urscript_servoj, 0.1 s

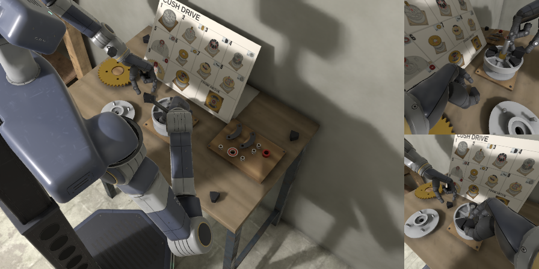R joints 69 36 -106 118 39 -56 41, 372 -1 109, -17 50 -85, 94 34 1, 12, tips 16 28 124, 15 66 125, 6 45 63, -10 43 56, -22 42 51. L joints 50 93 -145 91 21 24 96, 420 166 51, -29 -44 -85, -84 54 1, 21, tips 15 -22 124, 15 -72 125, 6 -44 74, -10 -40 66, -21 -39 60. Torso joints 661. Base. Camera -115 -685 1226, 39 40 -83, 72 -69 0
servoj([1.1960, 0.6203, -1.8487, 2.0519, 0.6802, -0.9786, 0.7088]) # right
rq_move(223) # right
set_thumb([0.016, 0.028, 0.124]) # right
set_index([0.015, 0.066, 0.125]) # right
set_middle([0.006, 0.045, 0.063]) # right
set_ring([-0.010, 0.043, 0.056]) # right
set_little([-0.022, 0.042, 0.051]) # right
servoj([0.8760, 1.6318, -2.5249, 1.5832, 0.3733, 0.4154, 1.6683]) # left
rq_move(198) # left
set_thumb([0.015, -0.022, 0.124]) # left
set_index([0.015, -0.072, 0.125]) # left
set_middle([0.006, -0.044, 0.074]) # left
set_ring([-0.010, -0.040, 0.066]) # left
set_little([-0.021, -0.039, 0.060]) # left
set_torso([0.661])
set_base([0.000, 0.000, 0.0000])

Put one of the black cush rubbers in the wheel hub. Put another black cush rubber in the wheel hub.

servoj([1.1984, 0.6263, -1.8633, 2.0344, 0.6896, -0.9570, 0.6854]) # right
rq_move(255) # right
set_thumb([0.017, 0.040, 0.121]) # right
set_index([0.017, 0.054, 0.122]) # right
set_ring([-0.010, 0.042, 0.056]) # right
set_little([-0.021, 0.041, 0.051]) # right
servoj([0.8685, 1.5823, -2.5293, 1.5476, 0.3666, 0.4086, 1.6512]) # left
rq_move(199) # left
set_index([0.015, -0.071, 0.125]) # left
set_little([-0.021, -0.039, 0.059]) # left
set_base([0.000, 0.000, -0.0003])
